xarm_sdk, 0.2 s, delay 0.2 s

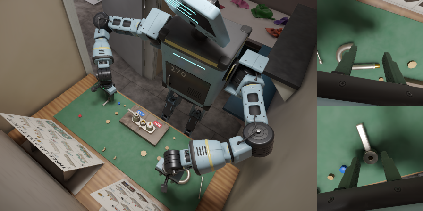R 293 -402 41, 0 0 -100, -11 -99 0, 41. L 522 186 143, 0 0 -100, 4 -100 0, 50. Base. Camera 785 244 1058, -51 -29 -81, -57 82 7
right.set_servo_cartesian([292.7, -401.5, 41.1, -179.9, -0.2, -6.3])
right.set_gripper_position(314)
left.set_servo_cartesian([521.9, 186.0, 143.1, 179.8, -0.2, 2.5])
left.set_gripper_position(383)
base.move(0.0, 0.0, 0.0)

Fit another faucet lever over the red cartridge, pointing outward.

right.set_servo_cartesian([292.7, -402.2, 31.8, -179.9, -0.2, -6.3])
left.set_servo_cartesian([521.8, 185.9, 143.0, 179.8, -0.2, 2.5])
base.move(0.0, -0.1, 0.0)
